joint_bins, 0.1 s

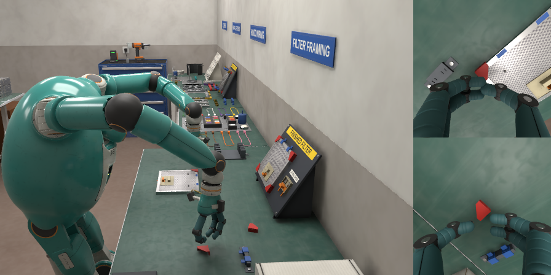R joints 103 69 -120 89 -75 59 161, 473 -381 43, -8 -11 -99, 62 77 -13, 24, tips 0 -21 129, 12 20 131, -12 20 131. L joints 82 65 -82 104 -93 73 -79, 453 233 52, -1 0 -100, -71 -70 1, 0, tips 0 6 129, 12 -3 131, -12 -3 130. Torso joints 474. Base. Camera 410 -1377 676, 6 95 -30, 100 -6 0

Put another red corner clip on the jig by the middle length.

125 127 127 129 126 125 130 48 128 128 128 128 128 128 128 128 128 128 128 128 128 128 128 128 0 128 128 128 128 127 127 128 128 128 128 128 128 128
